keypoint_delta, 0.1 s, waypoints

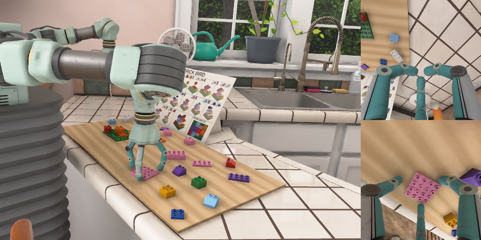R -91 414 858, 0 100 0, 79 0 -61, 85, tips 0 -51 146, 44 25 147, -44 25 147. L -330 248 1474, 0 100 0, -94 0 35, 14, tips 0 15 133, 13 -8 133, -13 -7 132. Base. Camera 442, 1 28 96, 100 -5 0

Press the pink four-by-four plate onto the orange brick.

R500500500496500503503500497t500501500i500500500m500500500 L499500499505500501497500504t500500500i500500500m500500500 B501500501
